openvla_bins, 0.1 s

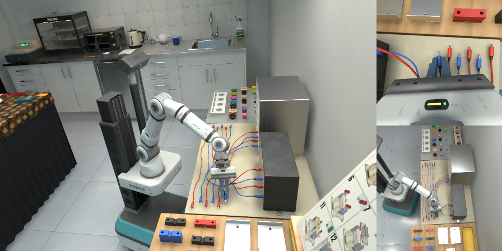R 163 308 1206, 7 99 -9, -99 8 7, 10. Base. Camera 909, -11 -87 -49

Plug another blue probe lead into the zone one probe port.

130 114 125 127 118 122 1 128 128 128
